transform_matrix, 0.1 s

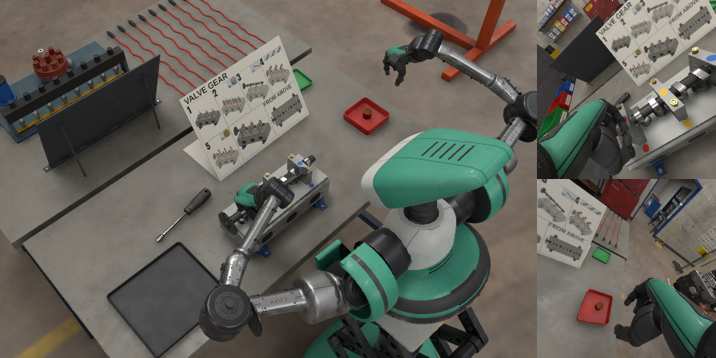R 472 -399 251, 0 0 -100, 97 -25 0, 23, tips 15 21 125, 15 73 125, 6 44 74, -10 40 66, -21 39 59. L 418 196 154, -1 0 -100, -100 -7 1, 0, tips 18 -35 106, 19 -55 108, 6 -45 63, -10 -42 56, -22 -42 51. Base. Camera -263 698 1404, 47 -38 -80, -65 -76 -2
right matrix: 0.252 0.968 -0.002 0.472 0.968 -0.252 -0.001 -0.399 -0.001 -0.002 -1.000 0.251; gripper: 0.023; thumb: 0.015 0.021 0.125; index: 0.015 0.073 0.125; middle: 0.006 0.044 0.074; ring: -0.010 0.040 0.066; little: -0.021 0.039 0.059
left matrix: 0.066 -0.998 -0.013 0.418 -0.998 -0.066 0.002 0.196 -0.002 0.013 -1.000 0.154; gripper: 0.000; thumb: 0.018 -0.035 0.106; index: 0.019 -0.055 0.108; middle: 0.006 -0.045 0.063; ring: -0.010 -0.042 0.056; little: -0.022 -0.042 0.051
base: 0.000 0.000 0.000

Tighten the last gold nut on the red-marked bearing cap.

right matrix: 0.252 0.968 -0.002 0.472 0.968 -0.252 -0.001 -0.399 -0.002 -0.002 -1.000 0.250; ring: -0.010 0.040 0.065; little: -0.021 0.039 0.060
left matrix: -0.386 -0.922 -0.016 0.419 -0.922 0.386 0.000 0.196 0.006 0.015 -1.000 0.154; thumb: 0.018 -0.042 0.103; index: 0.021 -0.047 0.104; middle: 0.006 -0.044 0.064; little: -0.021 -0.042 0.051
